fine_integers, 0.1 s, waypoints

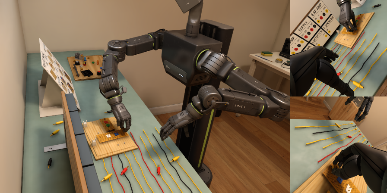R 493 159 47, 0 0 -100, -20 98 0, 7, tips 12 29 104, 20 48 105, 5 50 105, -8 36 47, -18 35 43. L 378 362 116, 0 0 -100, -91 42 0, 81, tips 13 10 103, 18 -89 104, 3 -90 105, -11 -90 102, -24 -88 86. Base. Camera 883 915 679, -47 -74 -48, -86 50 8
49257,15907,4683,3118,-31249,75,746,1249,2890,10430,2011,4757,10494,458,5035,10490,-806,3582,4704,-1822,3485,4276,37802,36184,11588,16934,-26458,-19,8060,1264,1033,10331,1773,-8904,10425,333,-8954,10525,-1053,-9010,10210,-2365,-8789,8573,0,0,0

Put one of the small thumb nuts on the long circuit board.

49339,15866,3999,3124,-31252,84,0,1383,4193,9986,1885,4200,10297,453,4290,10206,-812,3596,4683,-1773,3412,4336,37814,36118,11608,16982,-26399,-80,8060,1264,1033,10331,1773,-8904,10425,333,-8954,10525,-1053,-9010,10210,-2365,-8789,8573,-11,-34,-2
